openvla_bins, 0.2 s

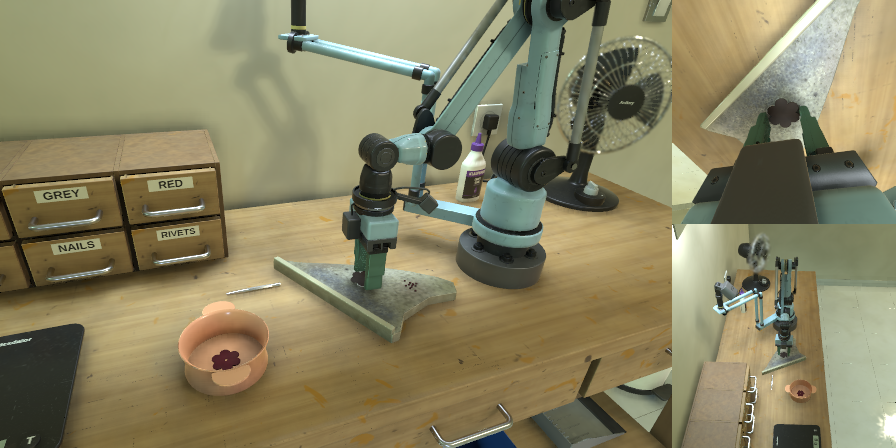R 54 83 732, -4 88 47, -27 -46 84, 44. Camera 456, 4 -88 -47

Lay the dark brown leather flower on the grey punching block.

128 131 130 128 128 128 149
